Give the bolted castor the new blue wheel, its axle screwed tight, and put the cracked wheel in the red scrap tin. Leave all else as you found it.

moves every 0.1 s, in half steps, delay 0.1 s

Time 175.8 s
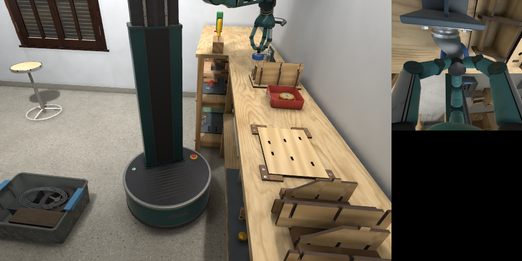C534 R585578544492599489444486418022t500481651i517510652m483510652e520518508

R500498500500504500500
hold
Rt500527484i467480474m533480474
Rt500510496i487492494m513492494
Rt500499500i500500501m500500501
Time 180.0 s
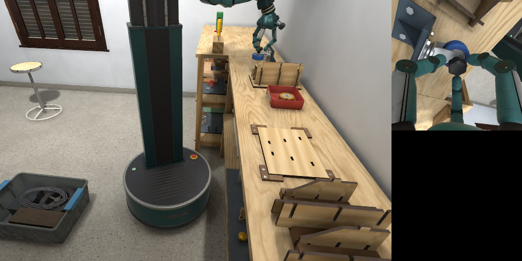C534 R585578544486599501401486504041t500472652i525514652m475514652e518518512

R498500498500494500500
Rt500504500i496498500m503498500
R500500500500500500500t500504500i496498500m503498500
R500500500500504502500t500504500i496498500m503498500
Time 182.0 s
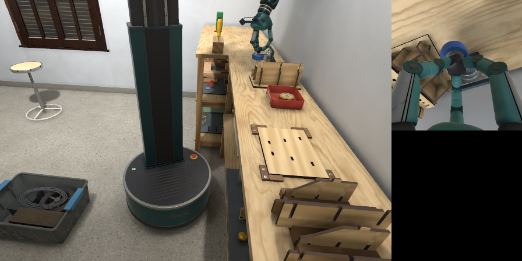C534 R584578544513599505590486542022t500481651i517510651m483510651e538494520

R502498502502620500500
R502498502502618500500
R502498502502618500500
R502498502502618498500
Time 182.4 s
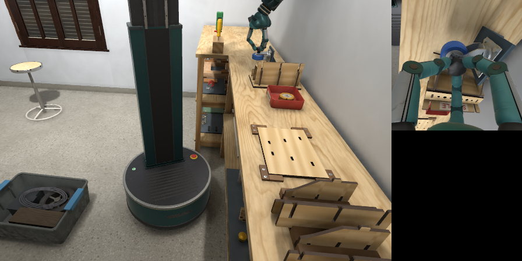C534 R584578544512599494591486460022t500481651i517510651m483510651e535502514

R502498502502618498500
R502498500500618498500
R502498500500618500500
R502498500500618498500
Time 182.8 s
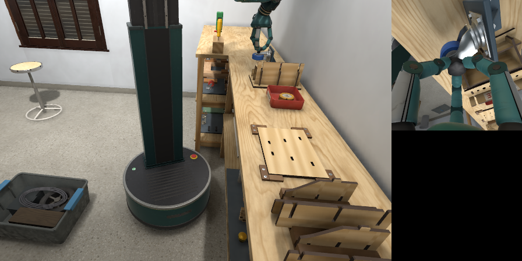C534 R584578544505599486540486409022t500481651i517510651m483510651e529509511

R502498500500618498500
R502498498500612498500
R502498500500598498500
R500498500500562498500
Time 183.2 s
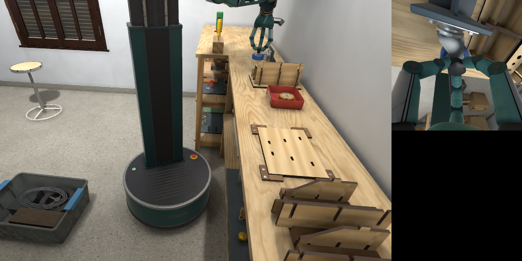C534 R585578544493599487453486413022t500481651i517510651m483510651e521517508

R500498500
Rt500532479i462478466m538478467
Rt500527484i467481474m532481475
Rt500519490i476486484m523486485
Rt500507497i491495496m509495496
Rt500499500i499500500m500500501
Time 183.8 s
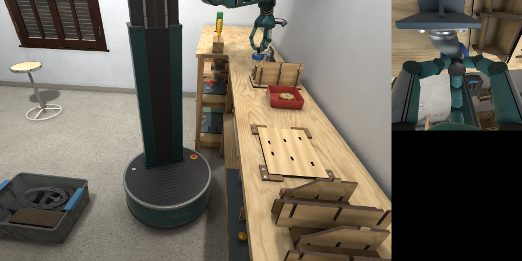C534 R585578544492599488444486418024t500480651i517510652m482510652e520518508

Ri501500500m499500500
R500500500500498500500t500499499i501500499m499500499
R500500500500494500500t500499499i501501499m499501499
R500500500500488500500t500495500i505503500m496502500
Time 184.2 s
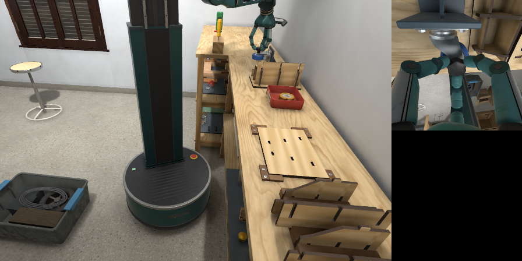C534 R585578544493599488445486417028t500478651i519511652m480512652e520518508

R498500500500472500500t500494501i506504500m495503500
R498500500500450502500
R498500498500420502500
R498500498500396500500m499500501
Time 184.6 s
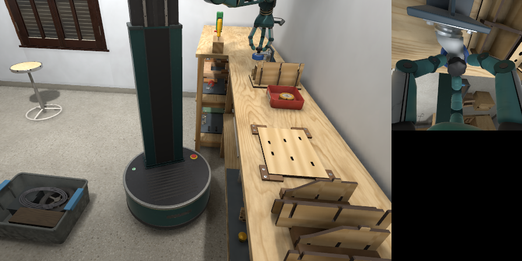C534 R585578544497599486478486403041t500472652i525514652m475514652e523516508

R498500500500384500500
R500500500500382500500
R500498500500382500500
R498500498500382502500
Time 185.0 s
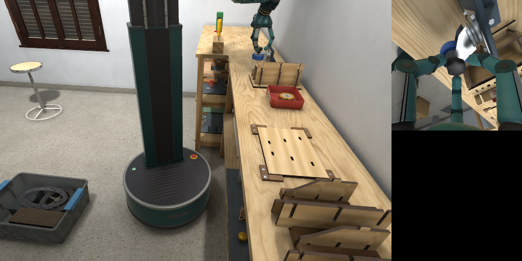C534 R585578544507599487549485414041t500472652i525515652m475515653e528511510

R498498500500384502500
R500498500500382502500
R500498500500382500500
R500498498500382500500
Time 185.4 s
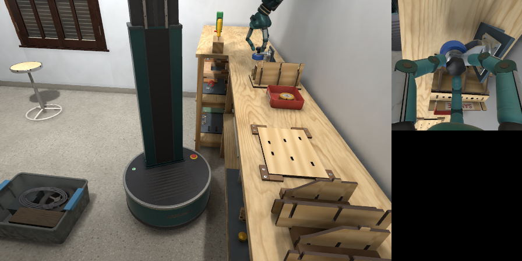C534 R585578544514599497597486480041t500472652i525515652m475515653e536501515

R498500498500382500500
R500498498498382500500
R500500500498384500500
R500498502500384500500
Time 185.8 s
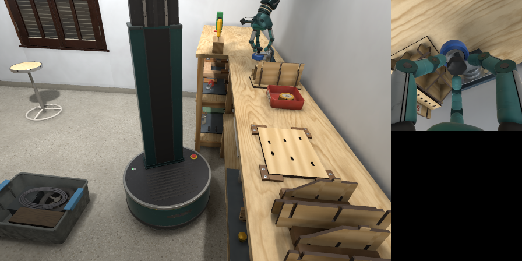C534 R585578544510599510572486568041t500472652i525515652m475515653e538494521

R500500500500382500500
R500500498500382500500
R500500500500382498500
R500500500500382498500
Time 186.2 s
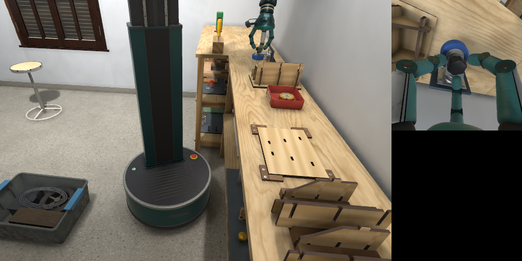C534 R585578544499599515497485599041t500472652i525515652m475515653e529505520

R500500500498382498500
R500500500498384500500
R500502502500384500500
R500500502502384500500
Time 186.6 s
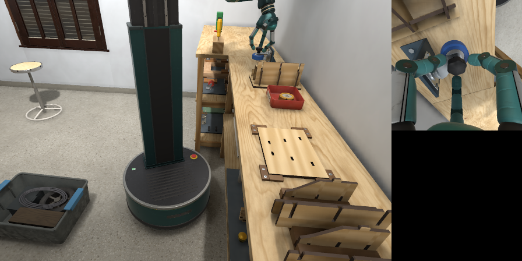C534 R585578544489599510431486571041t500472652i525515652m475515653e523512517

R500500500502390498500
R500500500500404498500
R500500500500442498500
R500500500500478500500
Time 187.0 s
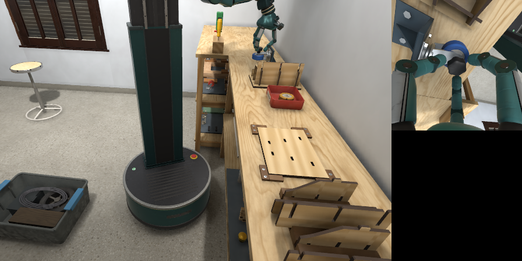C534 R585578544486599500401486504041t500472652i525515652m475515653e518518512

hold
hold
R500500498500494500500t500502501i499499501m503498500
R500500498500486500500t500504501i497498501m505497500
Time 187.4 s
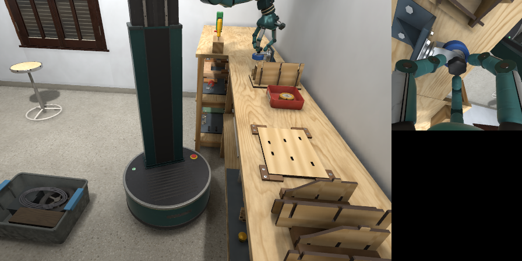C534 R585578544486599500401486500041t500472652i525515652m475514653e518518512

Rt500505500i496498500m505497500
Rt500506500i495497500m505497500
R500500500500502500500t500506500i495497500m505497500
R500500500500508500500t500505500i495497500m505497500
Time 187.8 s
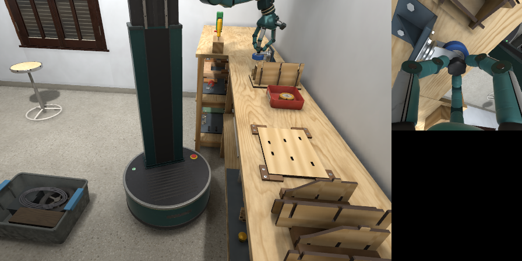C534 R585578544486599499401486496029t500478653i521512653m480511653e518518512

R500500498500528500500t500500499i495497499m501500499
R500500498500552500500t500509496i491495495m511494494
R498500498500580500500t500523488i474485483m528484481
R498500498500602500500t500534479i463478469m540477467
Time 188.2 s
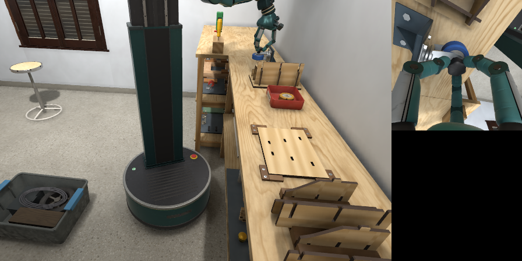C534 R585578544486599503404486522025t500480652i518510652m482511653e518517512

R498498498500616500500t500530482i467481475m536479472
R498498500500618500500t500532480i464479471m539477468
R498498500500618500500t500535477i461477466m541476463
R498498500500618500500t500536475i460477463m543475460
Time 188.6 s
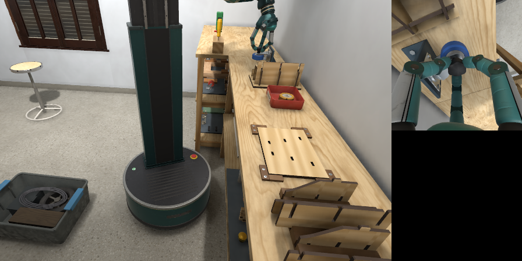C534 R585578544493599512450486586023t500481652i517510652m483510652e523512517

R498498502500618502500
R500498502500618502500
R500498502500618502500m542475461
R500496502500618500500
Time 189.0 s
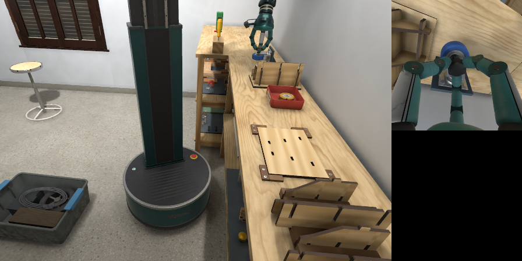C534 R584578544506599512542486590022t500481652i517510651m483510652e534499521

R500496502502618500500
R500498502502618500500
R503498504502618500500
R503496504502620500500
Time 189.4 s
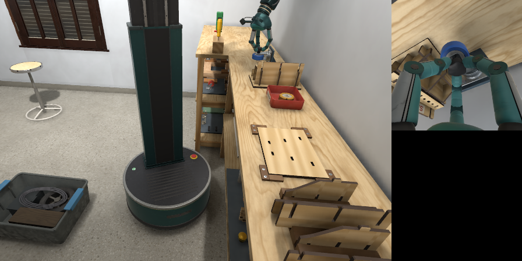C534 R584578544513599504591486538022t500481652i517510651m483510652e538493521

R504498501502620500500
R504498501504618497500
R504498501502618498500
R504498501502618498500
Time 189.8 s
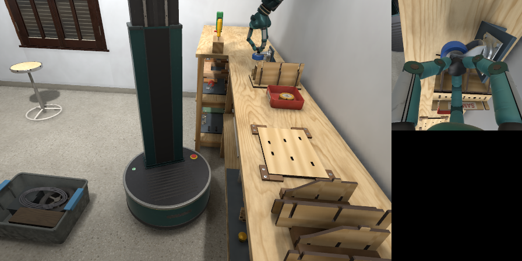C534 R584578544511599491584486448022t500481652i517510651m483510652e534503514

R504498499502620498500
R504498499501620496500
R504498499501620496500
R504498497501618496500
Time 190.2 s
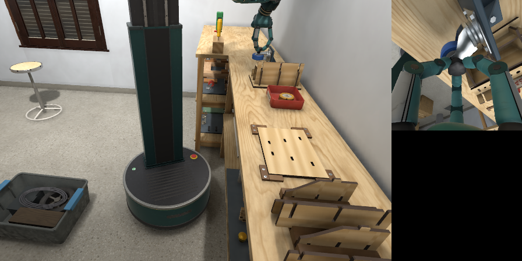C534 R584579545502599485526485405022t500481652i517510651m483510652e528511510

R504498497501612496500
R502498498500600498500
R502496498500564498500
Rt500536476m542474461
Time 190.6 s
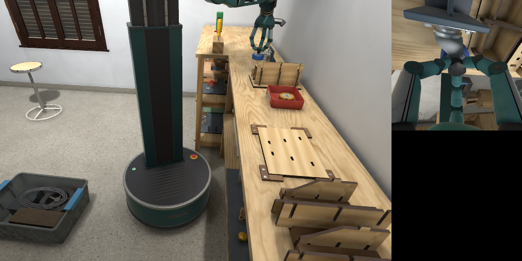C534 R585579544491599488451485414022t500481652i517510651m483510652e521517508

R500496500499504496500m542474460
hold
hold
Rt500527485i469482477m533480475
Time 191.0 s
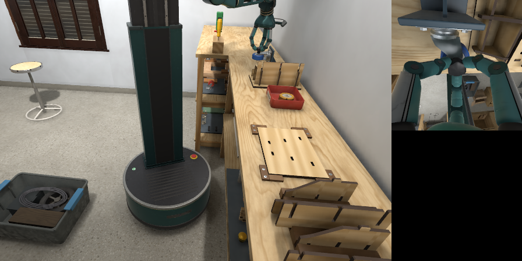C534 R585579544492599488449486415022t500481652i517510651m483510652e520518508

Rt500510496i488493494m513492494
R500498498500498500500t500499500i500500501m500500501
Rt500499500i501500500m499500500
R500500500500494500500t500499499i501501499m499501499
R500500500500488500500t500499499i501501499m499501499
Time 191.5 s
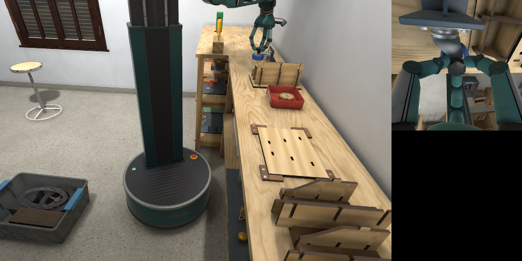C534 R585578544493599488450486414028t500478652i519511653m481511653e520518508

R500500500500472500500t500495499i504502499m495503499
R500498500500450500500t500493500i506503500m494504499
R498500498500420500500t500495501m496503500
R498500498500396500500
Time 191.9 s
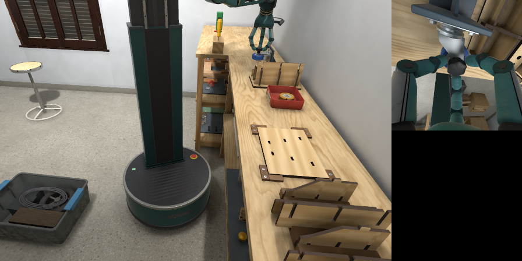C534 R585578544498599486484486402040t500472652i524514652m475514652e523516508

R498500500500384500500
R500500500500382500500
R500500500500382500500
R500498498500384500500
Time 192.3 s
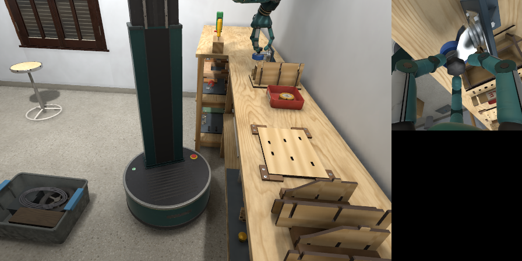C534 R585578544509599489562485423042t500471653i525515652m475515652e530508511

R498498500500382502500
R498498500500382502500
R500498500500382500500
R500500498498382500500
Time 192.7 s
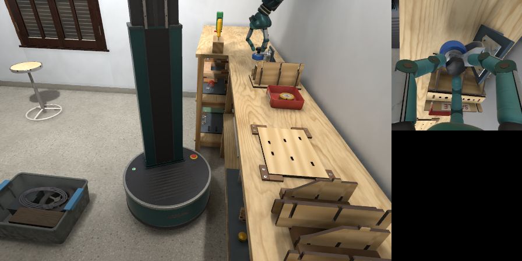C534 R585578544514599500599486497042t500471653i525515652m475515652e538497517

R498498498498384500500
R498496498500384500500
R498500498500382500500
R500500500498382500500
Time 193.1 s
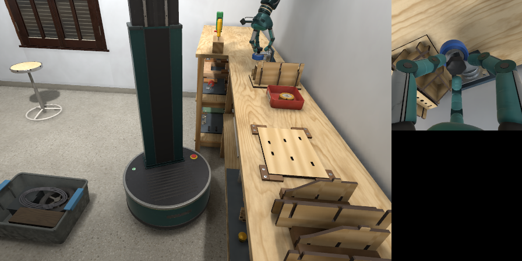C534 R585578544510599511568485572042t500471653i525515652m475515652e537496521

R500500500498382500500
R500500500500382500500
R500502500500382500500
R500500500500382498500
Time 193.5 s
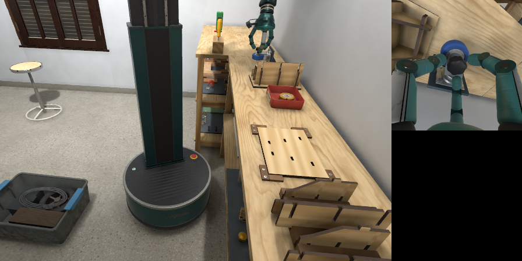C534 R585578544499599514501486599042t500471653i525515652m475515652e531503520

R500500500500384498500
R500500500500384498500
R500500502500382500500
R500500500500384500500
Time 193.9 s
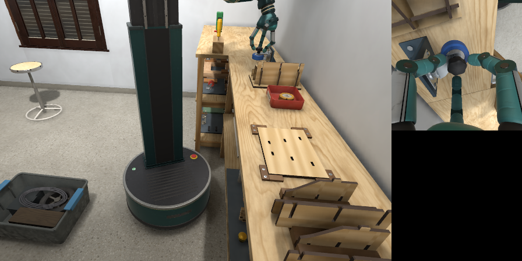C534 R585578544488599508420485558042t500471653i525515652m475515652e521514515

R500500500500392498500
R500502500500406498500
R500500500502442500500
R502500500502478500500
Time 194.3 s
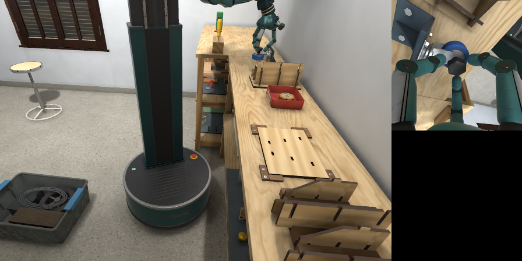C534 R585578544486599499401486500042t500471653i525515652m475515652e518517512

R500500500500496500500
hold
Rt500503500i499499500m502499500
R500500498500504500500t500505500i497498500m504498500
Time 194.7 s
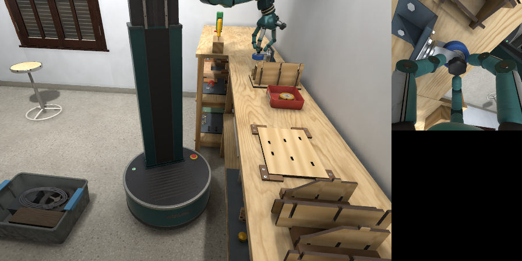C534 R585578544486599499401486496041t500471653i525515652m475515652e518518512

R500500498500506500500t500505500
R498500498500506500500t500505500i497498501m504498500
Rt500505500i497498500m504498500
Rt500505500i496498500m504498500
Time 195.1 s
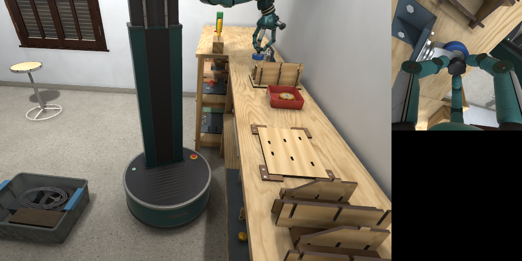C534 R585578544486599500401486499030t500478653i522512652m480512652e518518512

R500500500500502500500t500500499i496498500m504498500
R500500500500506500500t500499499i496498500m499500500
R498500500500514500500t500503499i499500499m502499499
R500500500500536500500t500517493i482490490m519489489
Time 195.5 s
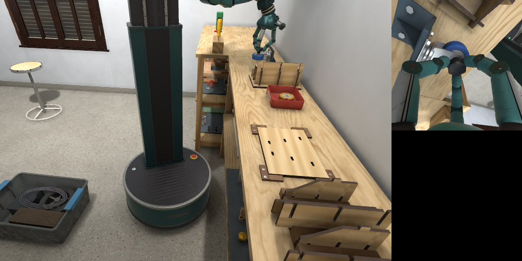C534 R585578544486599500401486504028t500478652i519511653m480511653e518518512

R500500498500558500500t500528485i470483478m532482478
R498500498500586500500t500530482i467481475m534480474
R498500498500606500500t500527484i469482478m532482477
R498498498500616500500t500529483i468481476m533481475
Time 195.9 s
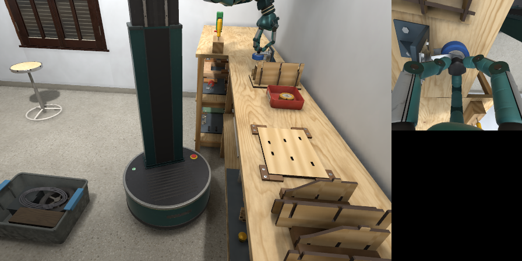C534 R585578544489599508419486557023t500481652i517510651m483510652e520515515

R498498500500618502500t500532480i464479471m537479470
R498498500500618502500t500535477i461478466m540477465
R498498502500618500500t500536475i460477464m541477463
R498498502500618500500
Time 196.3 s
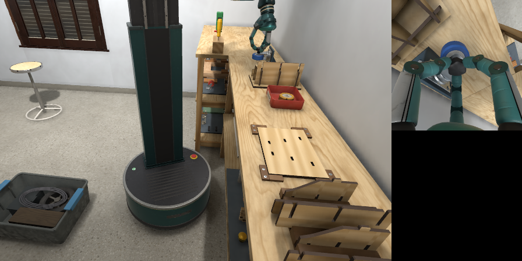C534 R585578544497599514479486597023t500481652i517510651m483510651e526509519

R498498502500618502500
R500498502502618502500
R501498504502618502500
R501498504502618500500
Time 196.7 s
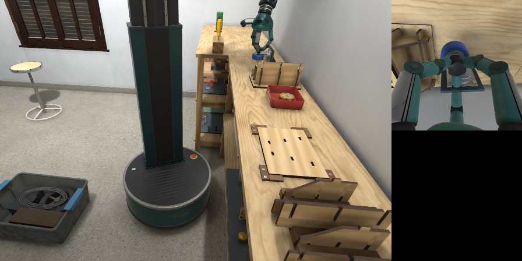C534 R584579544510599510567486573022t500481651i517510651m483510651e537495521

R501498504502618500500
R503498504502618500500
R503498504502618500500
R505498503502618500500
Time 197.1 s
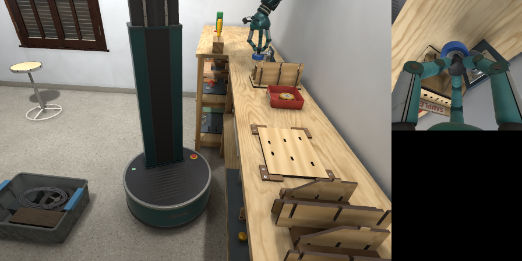C534 R584579544514599500599486508022t500481651i517510651m483510651e539494519

R504498501504618497500
R504498501502618498500
R504498501502618498500
R504498499502620498500
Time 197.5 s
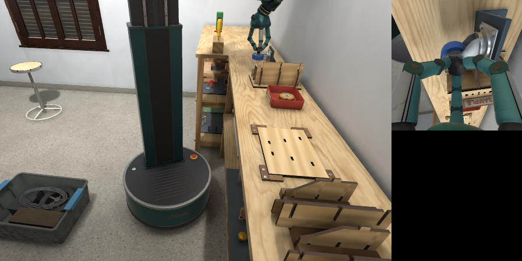C534 R584579544509599489572486431022t500481651i517510651m483510651e533505513

R504498499501616496500
R504498499500600498500
R502498500500582498500
R502498498500566498500
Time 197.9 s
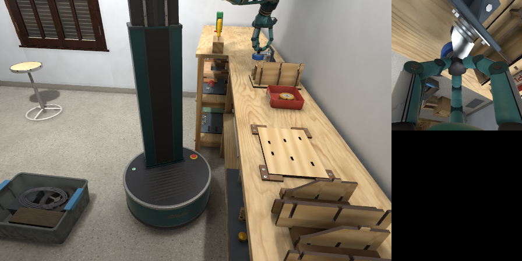C534 R584579545498599486498486401022t500481651i517510651m483510651e525514509

R502498498499554496500
R502498498500546498500
R502498498500540498500
R502498498500534498500
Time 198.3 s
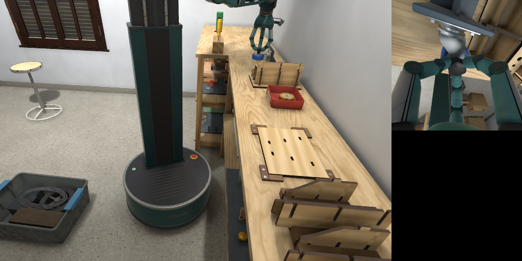C534 R585579545495599487467486407022t500481651i517510651m483510651e522516508

R500498498498528498500i460478465m542477463
R500498500498518500500m542477463
Ri460478466m542477463
Ri460478466m542477463
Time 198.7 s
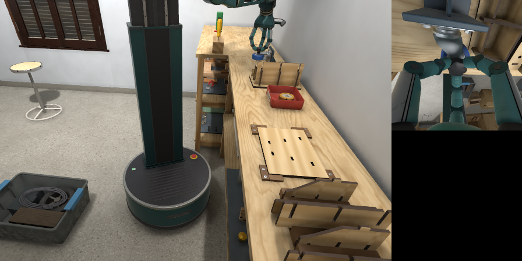C534 R585579545493599488456486411023t500481651i517510651m482510652e521517508

R500498498i460478466m542477463
Ri460478466m542478463
Ri460478466m542478463
Ri460478466m542478463
R499496496i460478466m542478463
Ri460478466m542478463
Ri460478466m542478463
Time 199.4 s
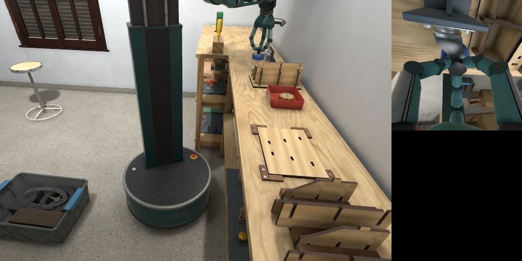C534 R585579545493599488456486411023t500481651i517510651m483510652e521517508

Ri460478466m542478463
Ri460478466m542478463
Rt500520489i477487486m525487485
Rt500501500i499500500m501500500
Rt500499500i501500500m499500500
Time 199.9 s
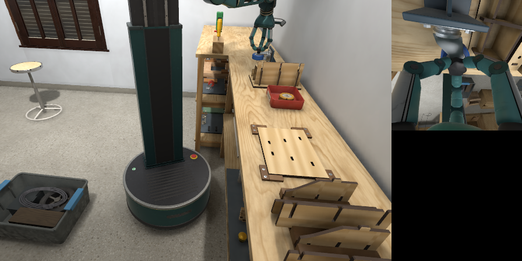C534 R585578545493599488456486411024t500481652i518510651m482510652e521517508

Rt500499500i501500500m499501500
R502490498500504498500t500499499i501500499m499501499
R502474498t500499499i501501499m499501499
R500456498t500492499i507504500m492504499
